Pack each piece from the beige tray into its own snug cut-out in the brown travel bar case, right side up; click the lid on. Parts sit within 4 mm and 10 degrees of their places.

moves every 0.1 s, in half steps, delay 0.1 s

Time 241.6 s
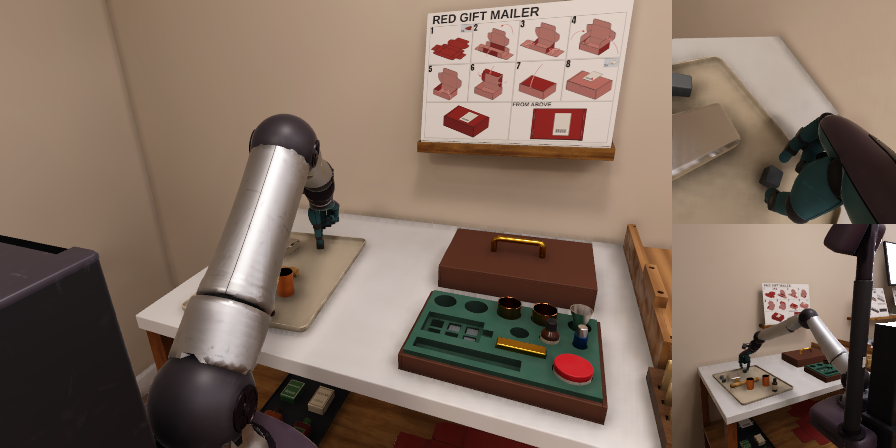C523 R480622518499600501502499600015t515526625i515568626m507544574r490540566l478539560e478536408

R500504498t500505500i500494500
Rt500505500i500494500
R500500498t500505500i501494500
Rt501504499i501496499
Rt501508497i501492497m500500498r500500498l500500498
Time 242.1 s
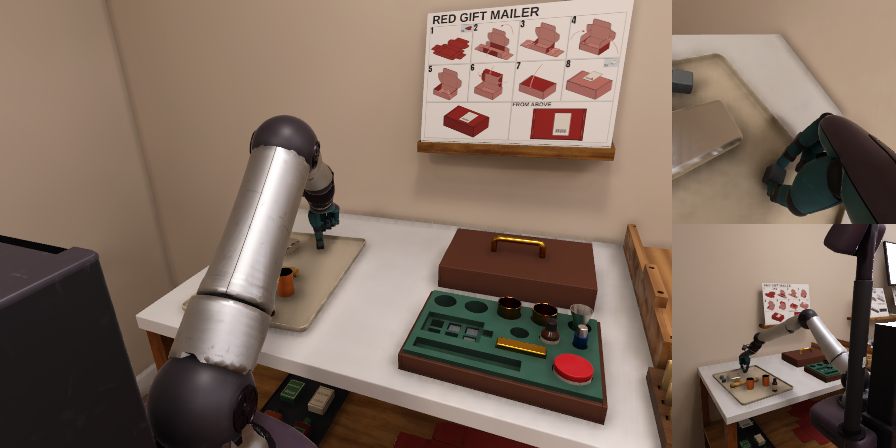C523 R480623518499600501502499600007t515531625i515562626m507544574r490540566l478539560e478536409

Rt502512496i502488496m500500497r500500497l501500497
Rt501512496i502488496m500500497
Rt501513496i502488496m500500497r500500497l501501497
R502490498m500500497r500500497
R502478498t501512497m500500497l501501498
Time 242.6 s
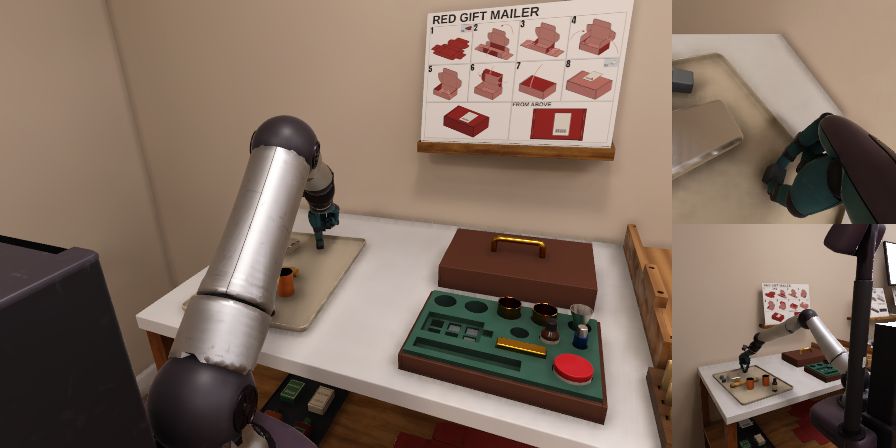C523 R480623518499600501502499600006t515532624i516561626m507544570r490540562l479540556e478536409

R503456493500498500500m500500497r500501497l500500498
R506430489500494500500
R516414470500486500500m500500497r500501497l500500498
R533412444500478500500
R550424414500470500500m500500497r500501498l500501498
